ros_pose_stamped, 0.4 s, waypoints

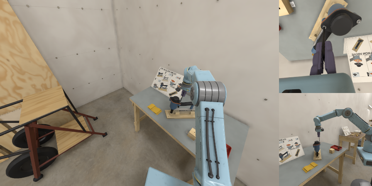R 686 81 1097, -1 0 -100, 45 89 -1, 4. Camera 21 214 1582, 73 27 -63, 34 -94 0
pose: {position: {x: 0.6864, y: 0.0811, z: 1.0970}, orientation: {x: -0.231, y: -0.973, z: 0.003, w: 0.004}}
gripper: {position: 0.0043}

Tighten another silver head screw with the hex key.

pose: {position: {x: 0.6847, y: 0.0865, z: 1.0971}, orientation: {x: 0.223, y: -0.975, z: 0.002, w: 0.005}}
gripper: {position: 0.0000}
